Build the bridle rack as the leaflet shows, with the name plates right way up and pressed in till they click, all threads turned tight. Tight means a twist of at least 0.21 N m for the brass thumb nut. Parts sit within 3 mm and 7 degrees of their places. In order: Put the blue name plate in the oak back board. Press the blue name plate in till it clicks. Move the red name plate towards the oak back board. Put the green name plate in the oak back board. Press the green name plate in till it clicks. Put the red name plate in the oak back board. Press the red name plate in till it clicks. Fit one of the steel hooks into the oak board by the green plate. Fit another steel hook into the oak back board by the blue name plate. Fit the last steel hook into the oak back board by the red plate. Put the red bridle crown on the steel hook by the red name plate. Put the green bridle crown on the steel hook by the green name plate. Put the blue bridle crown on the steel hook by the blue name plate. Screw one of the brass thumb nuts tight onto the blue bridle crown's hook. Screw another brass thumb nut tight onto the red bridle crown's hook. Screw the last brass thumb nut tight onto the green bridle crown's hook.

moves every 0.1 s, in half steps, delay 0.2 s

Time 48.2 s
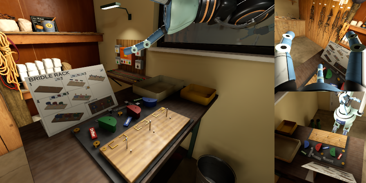C524 R492488331401507510512531594142t500418647i571541647m429541647e586450250

hold
B503498500
B511492500
B522483500
B531476500
B538471499
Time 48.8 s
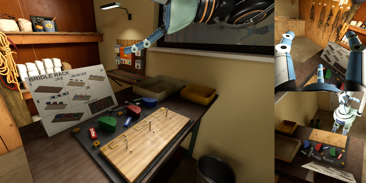C524 R492487333401507511512531594142t500418647i571541647m429541647e586450253

B541469499
B540470500
B536473500
B529478500
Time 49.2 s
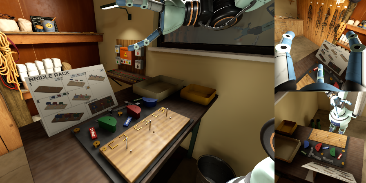C524 R493488355401507511512531594142t500418647i571541647m429541647e587450272

B520485499
B509493500
hold
hold
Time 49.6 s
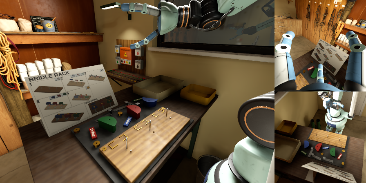C524 R494488370401507511512532594142t500418647i571541647m429541647e588450288

hold
hold
hold
hold
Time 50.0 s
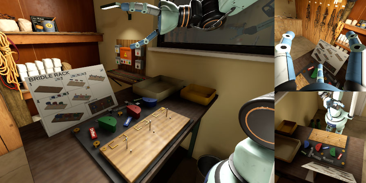C524 R494488369401507511512531594142t500418647i571541647m429541647e588450288

hold
R500508500e500506500
R500520500e500518500
R500536500e499532502
R501546498e498538504
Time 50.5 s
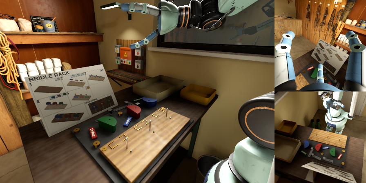C524 R494488369401507511512531594142t500418647i571541647m429541647e588450289

R500552500e497538505
R499546502e498538504
R499542502e499538502
R500538500e498538499
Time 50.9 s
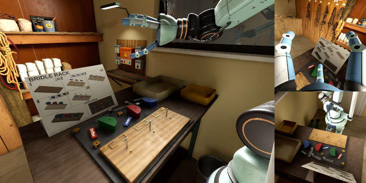C524 R494498369401507511512531594142t500418647i571541647m429541647e587458290

R500542500e497540501
R500540500e498542499
R500536500e500544496
R500526500e500544491
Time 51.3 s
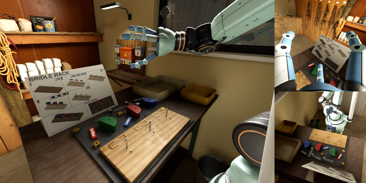C524 R494507369401507511512531594142t500418647i571541647m429541647e587466290

Re502526492
R500502500
hold
hold
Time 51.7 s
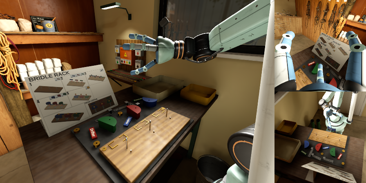C524 R494513369401507511512531594142t500418647i571541647m429541647e587474289

hold
R484532492509484482500t500504500i496498500m504498500
R468564484517468466500t500512500i490494500m510494500
R464582487520462459500i490494500m510494500
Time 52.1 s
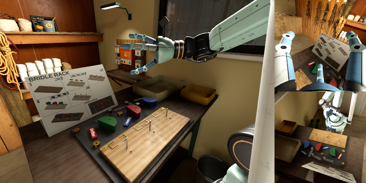C524 R494512369401507511512531594142t500418647i571541647m429541647e587474289

R470584488523460458500t500510499i491495499m509495499
R478584489525458459500t500506500i491495500m509495500
R487586496526458459500t500505500i490495500m510495500
R492588503528458460500t500505500i490494500m510494500
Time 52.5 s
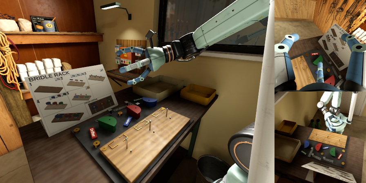C524 R487529366407535488493516599122t500431647i560534647m440534647e583472303

R496586507530456461500t500507500i490494500m510494500
R499584515530456461500t500508500i490494500m510494500
R502582523532456462500t500508500i490494500m510494500
R503580530533456465500t500508500i490494500m510494500
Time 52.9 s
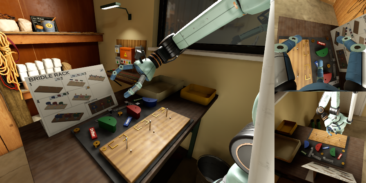C524 R486548365428563472465502594099t500438647i548528647m452528647e576472318

R503576535532456467500t500508500i490494500m510494500
R501570543533456469500t500509500i489494500m511494500
R498566550535454470500t500511500i490494500m510494500
R493562555536454471500t500512500i495497500m505497500
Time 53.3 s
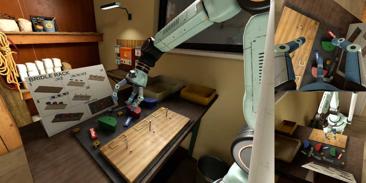C524 R487567371458586470435495576074t500448647i536521647m464521647e566476331

R487558558536454471500t500512500i496498500m504498500
R481552562538454472500i499499500m501499500
R476546559536458477500t500510497i485491494m515491494
R483530539523474485500t500505500i499500500m501500500
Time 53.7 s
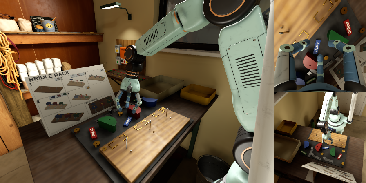C524 R486581383487598485412496547052t500462647i528516647m472516647e553482341

R494516513t500513496i486492494m514492494
R502506501t500500501i507504502m494504502
R503504499
R500502500500500500500i509505503m491505503
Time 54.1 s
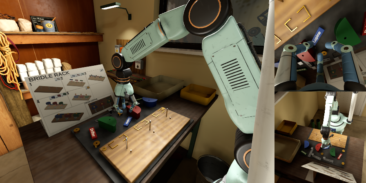C524 R483588392500600500404500528034t500472645i520512645m480512645e545487345

R500502500
hold
hold
R504516497
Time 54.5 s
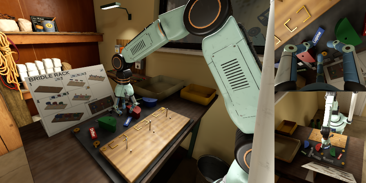C524 R484588392500600500404500528043t500470646i526515646m474515646e545487345

R508530497
R508538497
R508538497
R505538498
